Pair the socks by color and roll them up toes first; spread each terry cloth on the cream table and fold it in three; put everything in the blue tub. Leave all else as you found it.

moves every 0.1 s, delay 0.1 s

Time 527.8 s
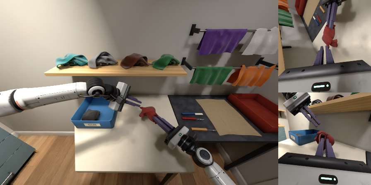C538 R522611337437500578578507562008e595608216 L500596347561571537463566434010e393543286 E500538

L476501482495506513500
L476503481495507514500
L476503480495507514500
L475503479495506514500
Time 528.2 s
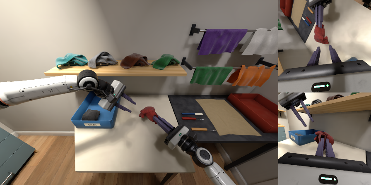C538 R522611337437500578578507562008e594608216 L489596339550582527447554435039e390537284 E500538

L476503479495506513500
L480502482496505511500
L486501487497504508500
L493501493498502505500
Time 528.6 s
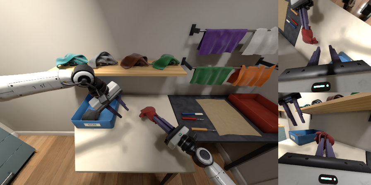C538 R522611337438500578578507562008e594608216 L479597330535592518432538437039e389533283 E500538

hold
L500500500
hold
hold
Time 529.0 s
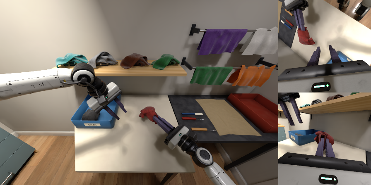C538 R522611337438500578578507562008e594608216 L477597329531594516429534438039e390532283 E500538

hold
hold
hold
hold
